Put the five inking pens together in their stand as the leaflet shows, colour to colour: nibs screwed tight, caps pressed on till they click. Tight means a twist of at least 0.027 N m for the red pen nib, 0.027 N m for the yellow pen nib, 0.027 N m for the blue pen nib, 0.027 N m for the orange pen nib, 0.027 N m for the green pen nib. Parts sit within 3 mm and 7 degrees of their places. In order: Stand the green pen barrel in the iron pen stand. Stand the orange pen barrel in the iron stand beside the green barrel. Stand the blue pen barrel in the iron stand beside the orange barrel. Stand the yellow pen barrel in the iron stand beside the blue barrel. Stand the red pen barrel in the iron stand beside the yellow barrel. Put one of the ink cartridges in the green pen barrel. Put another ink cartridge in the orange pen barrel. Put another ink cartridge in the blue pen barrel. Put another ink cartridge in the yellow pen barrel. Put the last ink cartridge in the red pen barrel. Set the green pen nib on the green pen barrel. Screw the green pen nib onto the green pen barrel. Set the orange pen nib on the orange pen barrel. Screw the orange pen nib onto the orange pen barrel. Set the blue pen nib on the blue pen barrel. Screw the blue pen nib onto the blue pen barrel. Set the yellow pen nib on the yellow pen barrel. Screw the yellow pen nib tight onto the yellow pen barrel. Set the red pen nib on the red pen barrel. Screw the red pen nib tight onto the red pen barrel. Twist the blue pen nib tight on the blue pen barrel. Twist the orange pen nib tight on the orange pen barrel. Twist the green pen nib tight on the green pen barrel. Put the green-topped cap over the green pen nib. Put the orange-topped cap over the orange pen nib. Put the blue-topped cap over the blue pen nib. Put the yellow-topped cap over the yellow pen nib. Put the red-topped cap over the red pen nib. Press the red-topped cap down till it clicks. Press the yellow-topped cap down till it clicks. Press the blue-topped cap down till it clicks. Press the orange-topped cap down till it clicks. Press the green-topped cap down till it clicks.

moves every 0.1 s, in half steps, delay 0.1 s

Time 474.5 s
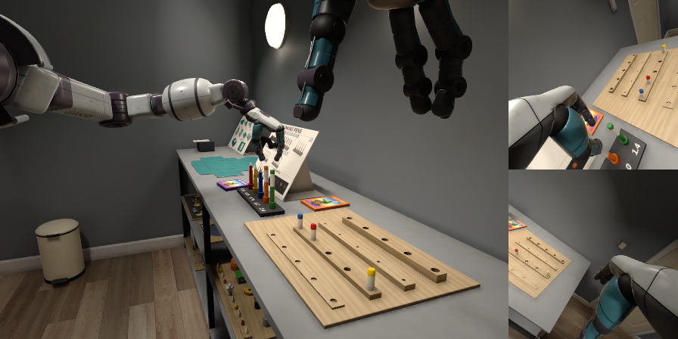C514 R528503326500600500593500537119t521486652i530630654m506630655e439451221 L514556518502600501402502521016t521468653i523417655m509446593e376516541

L541514394498500500500
L538516396e553522483
L538522398e555522481
L538524398500500498500e558524478
L538532398e558532474
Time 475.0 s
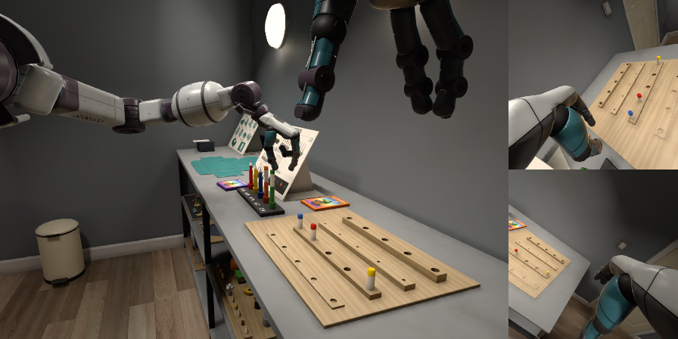C514 R528503327500600500593500537119t521486652i530630654m506630655e439450221 L524560492502600500402502521016t521468653i523417655m509446593e391522537

L537538402e556532471
L534552410
L529560421498500498500
L520562444
L513558465
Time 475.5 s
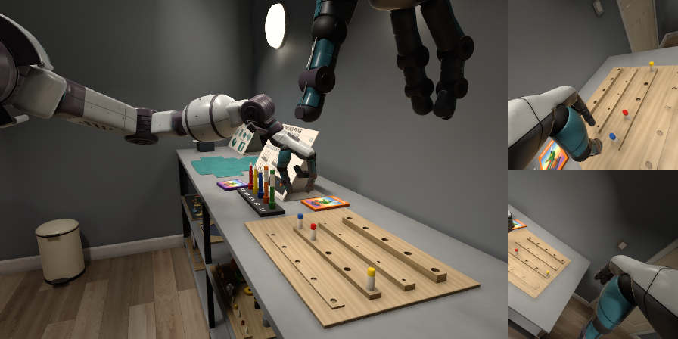C514 R529503326500600500593500537119t521486652i530630654m506630655e439450221 L532573471503600499402503520016t521468653i523417655m509446593e403531529

L506544487
L501532492
L500518500
L500512500
hold
